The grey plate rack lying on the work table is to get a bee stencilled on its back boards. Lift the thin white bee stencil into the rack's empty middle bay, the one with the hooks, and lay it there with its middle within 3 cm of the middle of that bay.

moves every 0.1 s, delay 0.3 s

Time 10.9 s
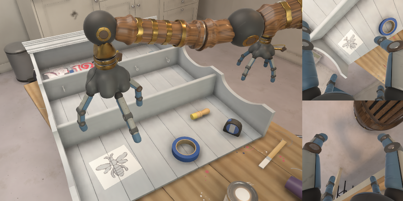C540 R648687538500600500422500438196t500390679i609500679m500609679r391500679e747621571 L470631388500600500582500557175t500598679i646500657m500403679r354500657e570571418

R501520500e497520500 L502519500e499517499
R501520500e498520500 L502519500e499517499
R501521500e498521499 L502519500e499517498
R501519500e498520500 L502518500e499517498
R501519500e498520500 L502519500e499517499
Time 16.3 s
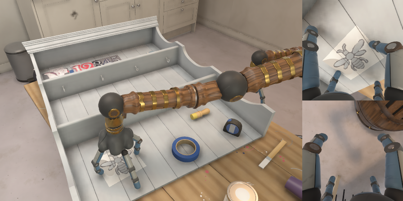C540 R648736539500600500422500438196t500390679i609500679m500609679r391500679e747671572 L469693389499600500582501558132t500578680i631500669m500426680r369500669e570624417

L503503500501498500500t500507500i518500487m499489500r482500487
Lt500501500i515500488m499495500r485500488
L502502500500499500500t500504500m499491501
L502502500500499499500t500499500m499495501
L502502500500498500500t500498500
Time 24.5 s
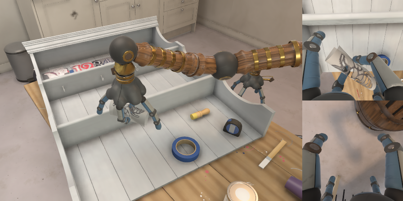C540 R648736539500600500422500438196t500390679i609500679m500609679r391500679e747671572 L479653410499600503528498596000t500513675i616500677m500494672r384500677e570619444

L501498553501484499500e510480539
L501498553500484500500e510489532
L501499553500483500500
L501499553501483500500
L501498552501484500500
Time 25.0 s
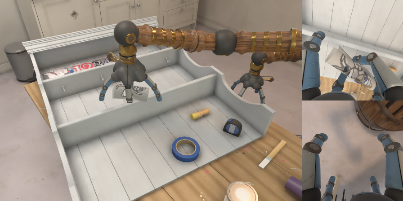C540 R648736539500600500422500438196t500390679i609500679m500609679r391500679e747671572 L479653439499600505497495600000t500513675i616500677m500494672r384500677e574609470

L501498552501484500500
L501501552502484500500
L502508549502485500500
L502520543501489501500
L501533534501493501500
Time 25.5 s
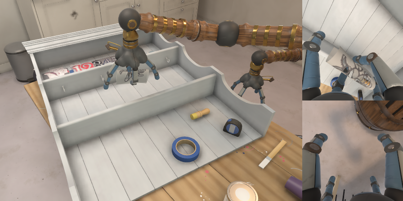C540 R648736539500600500422500438196t500390679i609500679m500609679r391500679e747671572 L479653468498600505465494594000t500513675i616500677m500494672r384500677e580606484

L501543520e505516502
L501547508e503518498
L502546502
L501540499
L501534499
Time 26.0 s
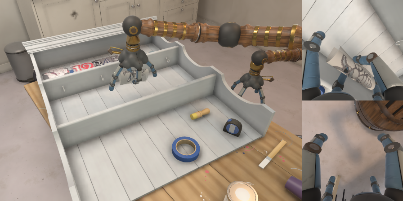C540 R648736539500600500422500438196t500390679i609500679m500609679r391500679e747671572 L479670486497600506451493587000t500513675i616500677m500494672r384500677e585610490

L502527499
L502519499
L502511500
L501505500
hold
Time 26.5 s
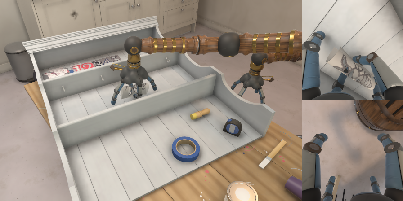C540 R648736539500600500422500438196t500390679i609500679m500609679r391500679e747671572 L479690486497600506452493587000t500513675i616500677m500494672r384500677e586619487

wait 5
L501498499
hold
hold
hold
Lt500498498i501500500m500504497r499500500
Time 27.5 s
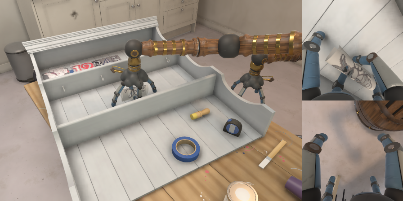C540 R648736539500600500422500438196t500390679i609500679m500609679r391500679e747671572 L479692486497600506452493587000t500513675i616500677m500494672r384500677e586621486

L501499500500501500500t500516504i512500494m500482505r488500494
Lt500541506i520500489m500455508r480500489
Lt500544504m500442506
Lt500531500i516500489m500455502r484500489
Lt500519498i513500490m500468499r487500490
L502500499m500478499
L502500499t500505500m500484499
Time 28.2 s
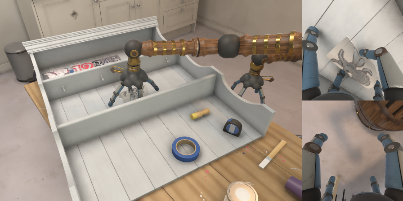C540 R648736539500600500422500438196t500390679i609500679m500609679r391500679e747671572 L479692486497600507452493588070t500549681i633500668m500459679r367500668e586621486

Lt500501500m500489499
Lm500494500
Lm500498501
Lm500500501
L501498500m500502501
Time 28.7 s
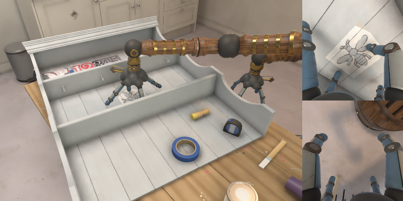C540 R648736539500600500422500438196t500390679i609500679m500609679r391500679e747671572 L479692486497600506452493588123t500568679i646500658m500425677r354500658e586620486

Lm500503501
Lm500505501
Lm500506501
L502499500m500506501
Lm500506501
hold
L501499500m500505500
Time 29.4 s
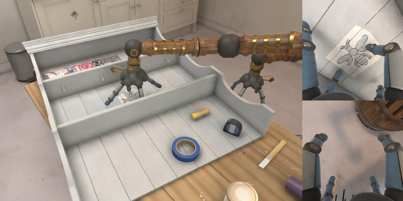C540 R648736539500600500422500438196t500390679i609500679m500609679r391500679e747671572 L479691486497600506452493588120t500568679i646500658m500428679r354500658e586620486

hold
hold
L501498500
hold
hold
Lm500499500
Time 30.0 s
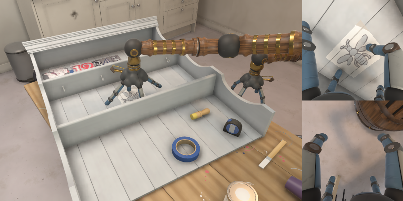C540 R648736539500600500422500438196t500390679i609500679m500609679r391500679e747671572 L479691486497600506452493588114t500568679i646500658m500434679r354500658e586620486

Lm500498500
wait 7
L502499499
hold
hold
L501497500
L501489500
L501479501
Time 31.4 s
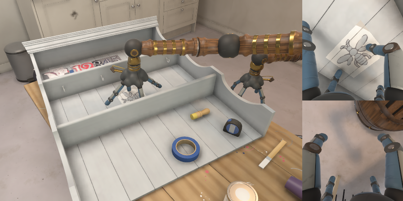C540 R648736539500600500422500438196t500390679i609500679m500609679r391500679e747671572 L479691486497600506452493588115t500568679i646500658m500433679r354500658e586621486

L501469502
L500462503
L498455503
L498451504e492471500
L497450505e492467499
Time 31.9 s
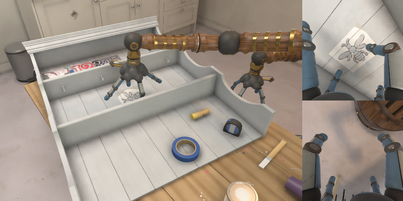C540 R648736539500600500422500438196t500390679i609500679m500609679r391500679e747671572 L479682487496600507452493588116t500568679i646500658m500433679r354500658e586618488

L497452506e491469496
L498458505
L498467504
L500481502
L501493500
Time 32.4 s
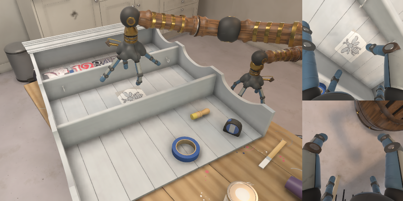C540 R648736539500600500422500438196t500390679i609500679m500609679r391500679e747671572 L477657489496600507452493588116t500568679i646500658m500433679r354500658e583603489

hold
hold
hold
hold
hold
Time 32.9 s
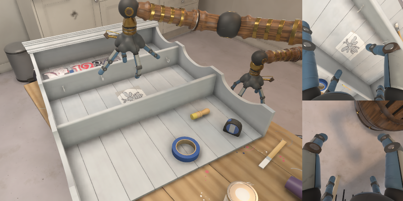C540 R648736539500600500422500438196t500390679i609500679m500609679r391500679e747671572 L476650490497600506452493588116t500568679i646500658m500433679r354500658e581598488

hold
hold
hold
hold
hold
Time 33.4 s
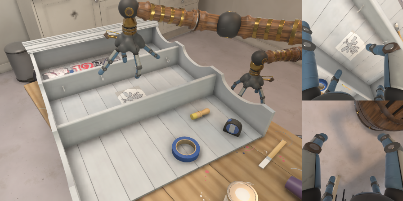C540 R648736539500600500422500438196t500390679i609500679m500609679r391500679e747671572 L476650490497600507452493588116t500568679i646500658m500433679r354500658e581598488

hold
hold
hold
hold
hold
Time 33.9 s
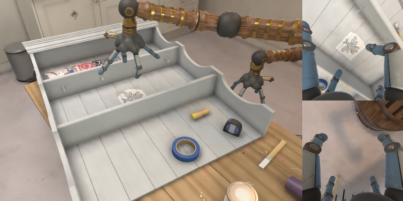C540 R648736539500600500422500438196t500390679i609500679m500609679r391500679e747671572 L476650490497600507452493588116t500568679i646500658m500433679r354500658e581598488

done
